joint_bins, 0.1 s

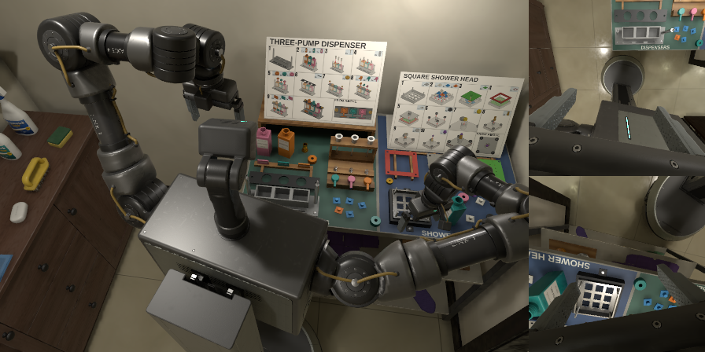R joints 121 58 -131 123 -69 8 109, 419 -395 1020, -1 4 -100, -65 76 4, 110. L joints 159 25 -90 117 -83 68 -172, 280 147 1397, 0 0 -100, 0 -100 0, 110. Torso joints 798. Base. Camera -259 -240 2057, 52 27 -81, 39 -92 -6

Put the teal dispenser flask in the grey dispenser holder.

130 127 125 128 129 127 127 255 127 128 128 129 129 128 129 255 129 128 128 128
